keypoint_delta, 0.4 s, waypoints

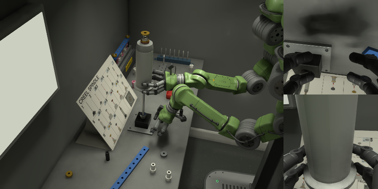R 20 783 1113, -100 7 1, 1 0 100, 65, tips 18 -43 146, 18 39 147, -18 48 146, -18 -51 146. L 81 975 1020, -40 90 19, -24 9 -97, 56, tips 19 36 136, 18 -36 136, -18 -35 136, -18 36 136. Base. Camera 1812, 1 61 79, 100 -1 0

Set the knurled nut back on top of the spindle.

R500548500500500515500500485t500544486i498438470m498436472r498566474 L488489435583520472545524468t500500499i500500500m500500500r500500500 B501500500
